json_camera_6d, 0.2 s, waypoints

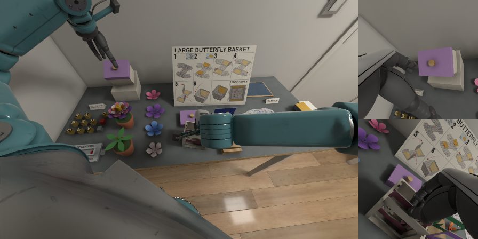R 74 43 474, 0 56 83, 11 -82 56, 1, tips 16 37 124, 21 53 125, 4 52 125. L -274 -228 461, 14 56 82, 72 51 -47, 96, tips 15 12 123, 21 -106 124, 4 -106 125. Base. Camera 511, 0 -61 -79
{"right": {"position": [0.074, 0.043, 0.474], "rotation": [-0.994, -0.090, 0.065, 0.111, -0.824, 0.556], "gripper": 0.001, "thumb": [0.016, 0.037, 0.124], "index": [0.021, 0.053, 0.125], "middle": [0.004, 0.052, 0.125]}, "left": {"position": [-0.274, -0.228, 0.461], "rotation": [0.677, -0.656, 0.334, 0.724, 0.508, -0.467], "gripper": 0.096, "thumb": [0.015, 0.012, 0.123], "index": [0.021, -0.106, 0.124], "middle": [0.004, -0.106, 0.125]}, "base": [0.000, 0.000, 0.000]}

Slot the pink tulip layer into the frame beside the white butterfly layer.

{"right": {"position": [0.074, 0.034, 0.468], "rotation": [-0.994, -0.091, 0.065, 0.112, -0.825, 0.554], "gripper": 0.006, "thumb": [0.016, 0.034, 0.124], "index": [0.021, 0.056, 0.125], "middle": [0.004, 0.055, 0.125]}, "left": {"position": [-0.274, -0.229, 0.461], "rotation": [0.677, -0.656, 0.334, 0.724, 0.508, -0.467], "gripper": 0.096, "thumb": [0.015, 0.012, 0.123], "index": [0.021, -0.106, 0.124], "middle": [0.004, -0.106, 0.125]}, "base": [0.000, 0.000, 0.000]}
